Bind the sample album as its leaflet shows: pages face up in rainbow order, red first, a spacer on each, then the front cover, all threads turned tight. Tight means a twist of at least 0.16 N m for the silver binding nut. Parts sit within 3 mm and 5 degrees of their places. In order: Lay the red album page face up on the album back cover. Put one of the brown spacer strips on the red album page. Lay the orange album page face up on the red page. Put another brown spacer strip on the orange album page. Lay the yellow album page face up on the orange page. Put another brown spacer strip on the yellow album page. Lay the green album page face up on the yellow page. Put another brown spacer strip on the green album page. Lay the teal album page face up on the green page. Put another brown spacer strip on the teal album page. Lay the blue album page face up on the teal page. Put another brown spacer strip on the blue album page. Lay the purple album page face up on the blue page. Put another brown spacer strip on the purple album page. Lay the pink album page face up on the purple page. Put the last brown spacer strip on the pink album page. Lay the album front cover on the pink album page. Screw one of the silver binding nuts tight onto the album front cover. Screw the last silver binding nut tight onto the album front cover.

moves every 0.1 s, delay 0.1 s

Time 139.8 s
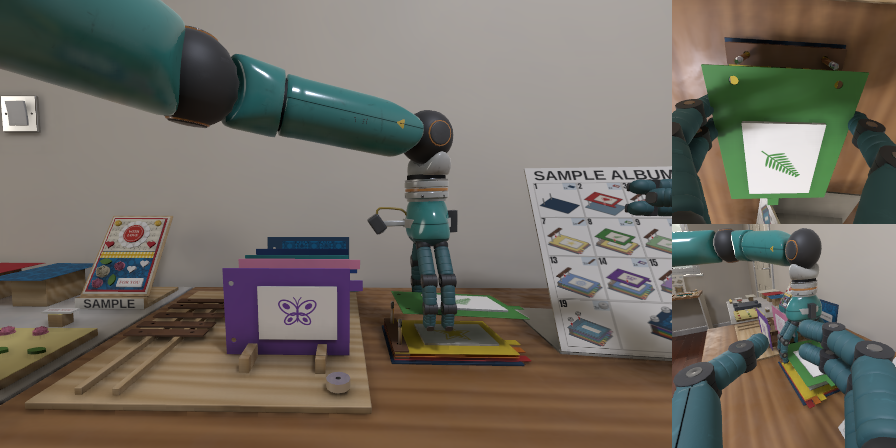C504 R582500330408500539539500592026t500478646i512521646m488521647e596502244 L533539364503600502504498600108t500564646i512440647m488439647e463469335 E536504

L494507500
L497506500500500499500
L499505500
L500505500
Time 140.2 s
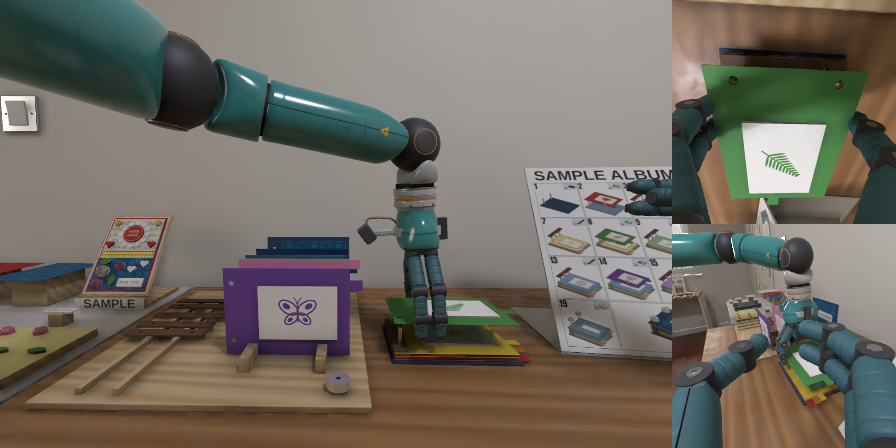C504 R582500330408500539539500592026t500478646i512521646m488521647e596502244 L531541364506600504503496600108t500564646i512440647m488439647e458470335 E536504

L500506500
L500506500
L500505500
L500504500
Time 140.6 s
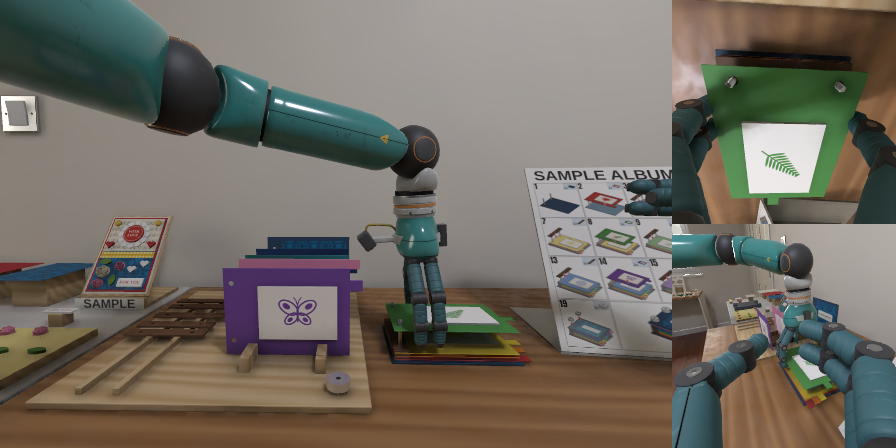C504 R582500330408500539539500592026t500478646i512521646m488521647e596502244 L531544364506600504503496600107t500564646i512440647m488439647e458472335 E536504

L500503500
hold
hold
hold
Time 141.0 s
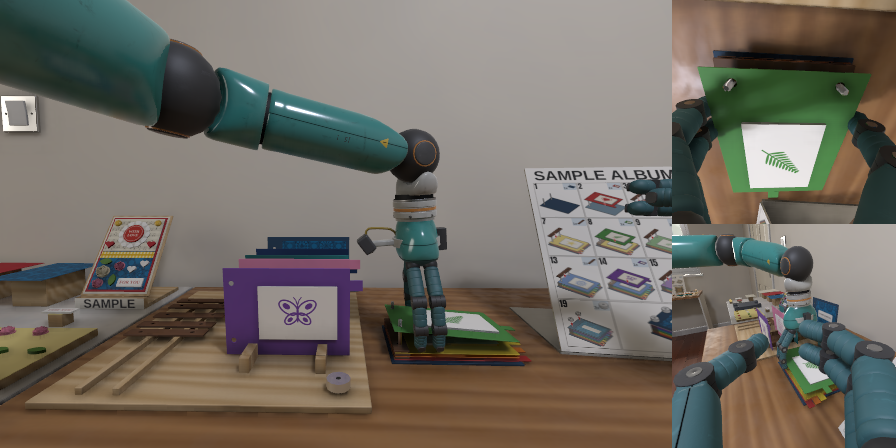C504 R582500330408500539539500592026t500478646i512521646m488521647e596502244 L531545364506600504503496600107t500564646i512440647m488439647e458472335 E536504

L501498500
L501497500500501500500
hold
L500501500
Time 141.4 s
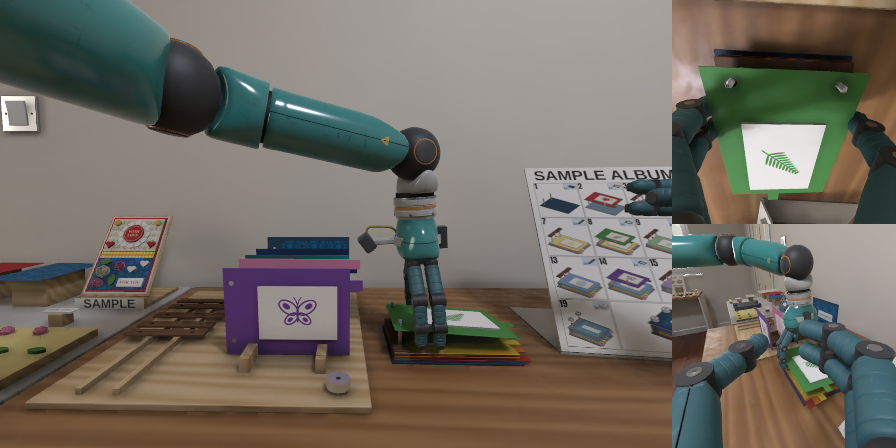C504 R582500330408500539539500592026t500478646i512521646m488521647e596502244 L531544364506600504504496600107t500564646i512440647m488439647e458472335 E536504

L500502500
L500503500
L500503500
L500503499
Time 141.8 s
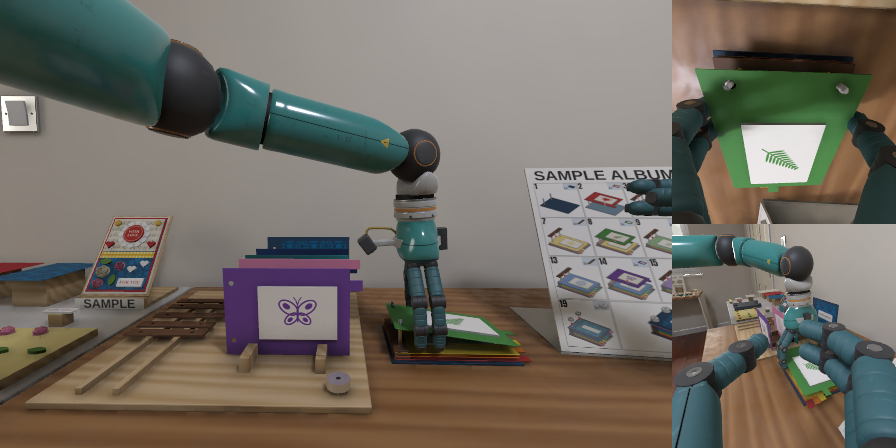C504 R582500330408500539539500592026t500478646i512521646m488521647e596502244 L531545364506600504504496600107t500564647i512441647m488439647e458472335 E536504

Lt500470501i500520502
hold
hold
L500498501t500472502i500518502m500521502
L500497501t500473502
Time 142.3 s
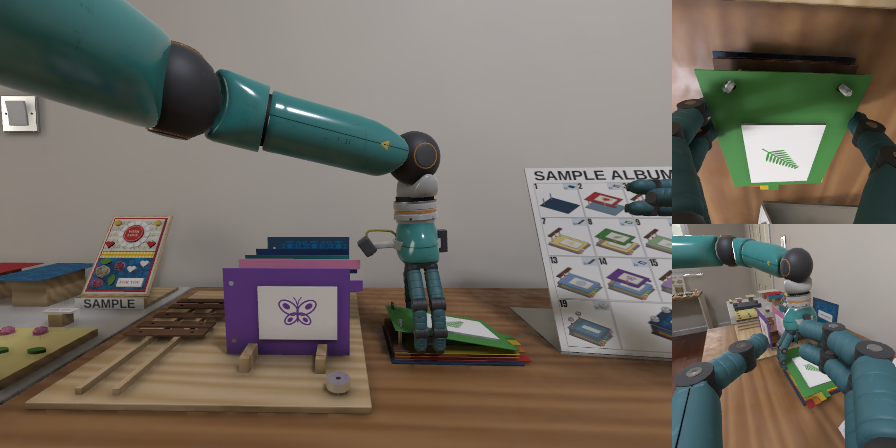C504 R582500330408500539539500592026t500478646i512521646m488521647e596502244 L531545363506600504504496600107t500564646i512441647m488439647e458472335 E536504

L501498500t500474502m500520502
L500501500i500517502
L500503500m500519502
L500503500
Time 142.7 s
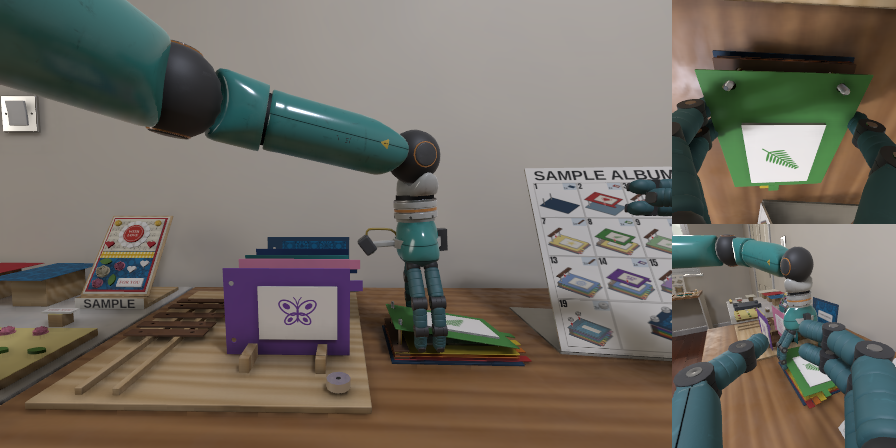C504 R582500330408500539539500592026t500478646i512521646m488521647e596502244 L531545364506600504504496600107t500564646i512441647m488439647e458472335 E536504

L500503500t500475502i500516502
L500503500
hold
hold
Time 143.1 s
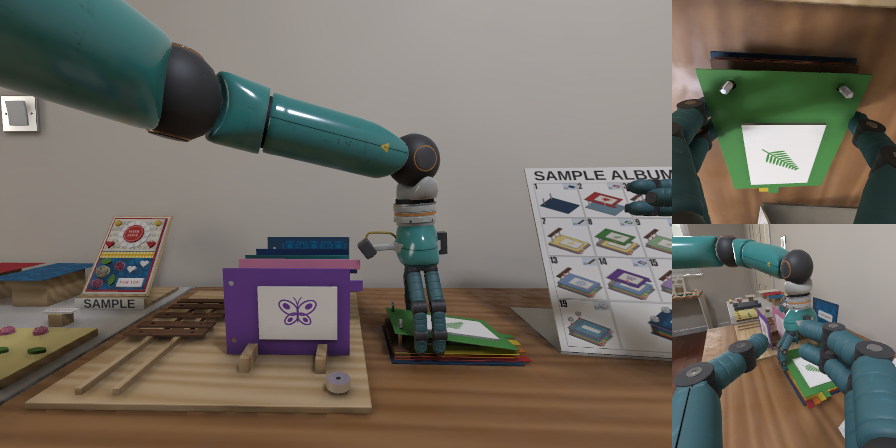C504 R582500330408500539539500592026t500478646i512521646m488521647e596502244 L531546364506600504504496600107t500564646i512441647m488439647e459473335 E536504

hold
L500503500
L500506500
L500508500
L500509500m500518502
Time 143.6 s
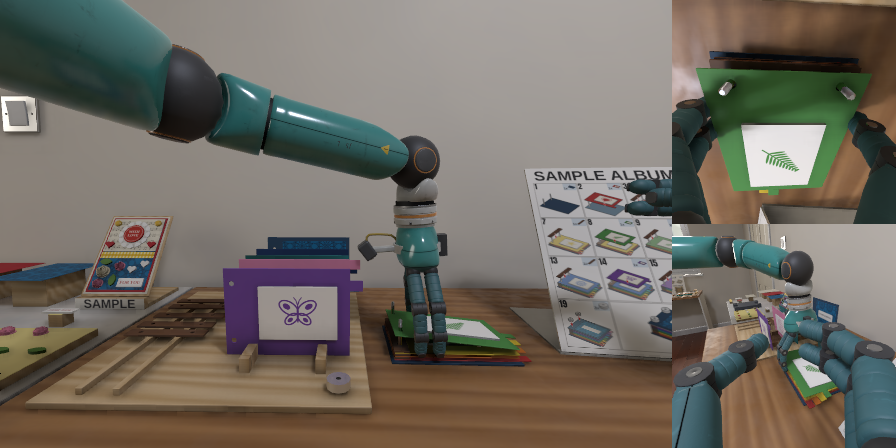C504 R582500330408500539539500592026t500478646i512521646m488521647e596502244 L531547364506600504504496600107t500564646i512441647m488439647e459473335 E536504

hold
Lt500479502i500514502m500516502
hold
Lm500515502
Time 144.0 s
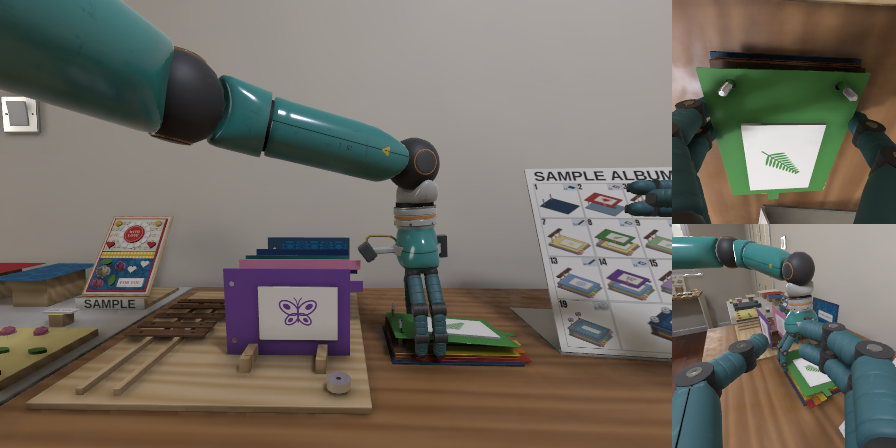C504 R582500330408500539539500592026t500478646i512521646m488521647e596502245 L532548364506600502504498600107t500564646i512441646m488439647e459474335 E536504

L500508501t500484502i500510502m500511502
Lt500495501i500503501m500504501
Lt500501500i500500501m500499500
Lt500502500i500498501m500498501
Lt500503500i500498501m500498501
Lt500503500i500498500m500497500
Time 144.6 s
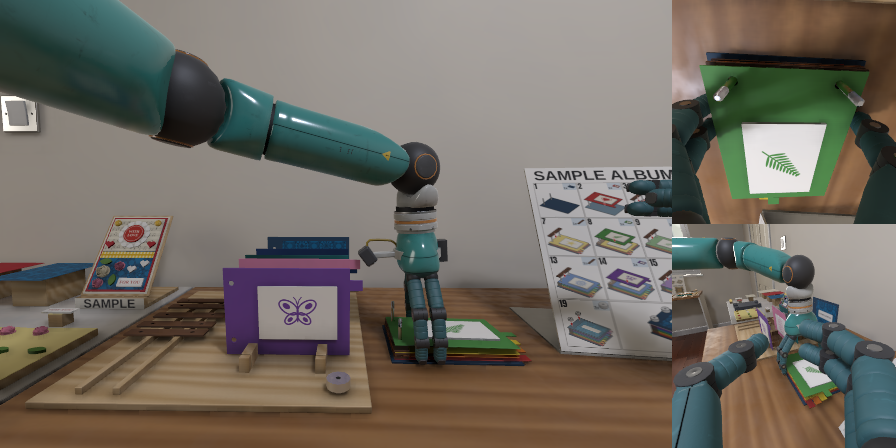C504 R582500330408500539539500592026t500478646i512521646m488521647e596502244 L532549364506600503504497600114t500568646i512436646m488436647e459475335 E536504

L499500500t500506500i500492501m500493500
Lt500503500i500491500m500492499
Li500495500m500496499
Li500501500m500500499
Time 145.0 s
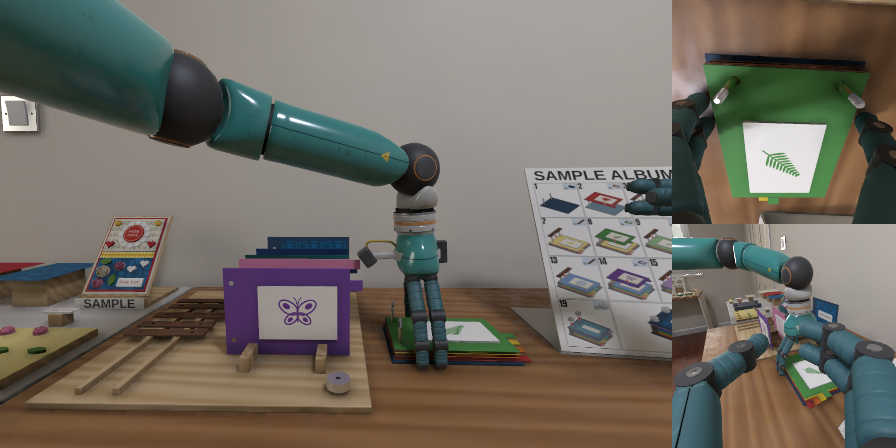C504 R582500330408500539539500592026t500478646i512521646m488521647e596502244 L531549363506600504504496600126t500572646i512428646m488429647e459474335 E536504

L500498500m500501500
L500493500
L500486500
L500475500
L500468499
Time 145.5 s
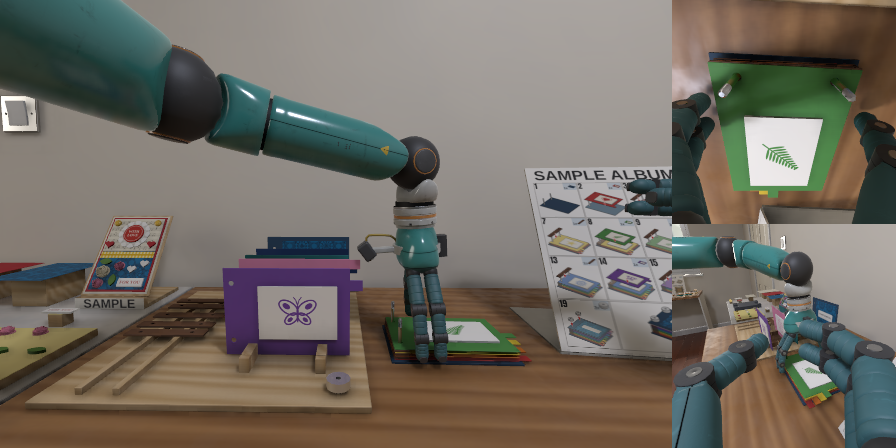C504 R582500330408500539539500592026t500478646i512521646m488521647e596502244 L531545364506600504504496600125t500572646i512430647m488429647e458471335 E536504

L500472499
L500482500
L501491500
hold
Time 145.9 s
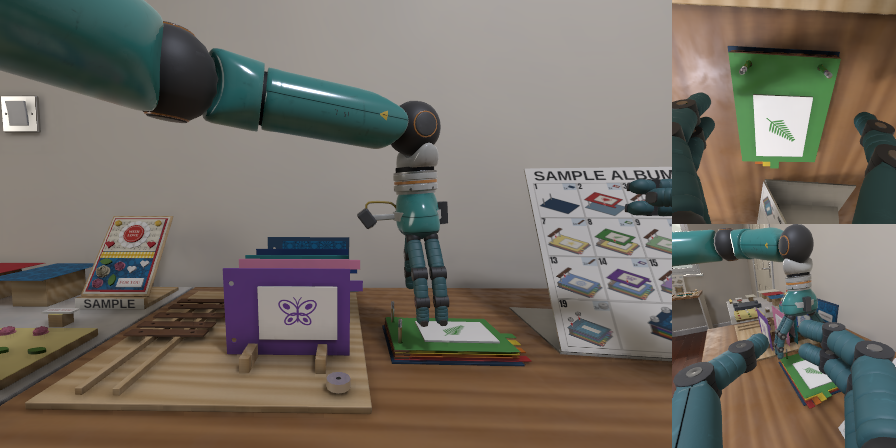C504 R582500330408500539539500592026t500478646i512521646m488521647e596502244 L531535364506600504504496600125t500572646i512430647m488429647e457468335 E536504

hold
L498494500t500496500i500504500m500504500
L494487500t500488500i500512500m500512500
L486476500i500512500m500511500
